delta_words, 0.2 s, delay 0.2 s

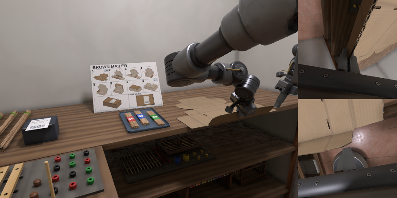R 624 298 897, -30 94 16, 90 23 37, 0. L 416 321 843, 21 76 61, -31 -54 78, 3. Base. Camera 362, -1 26 96, 100 4 0

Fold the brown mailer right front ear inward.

R left 11 down 13 away 35 tipnear 4 ccw 1 L left 1 down 3 away 1 tipnear 1 close 2 B500500500
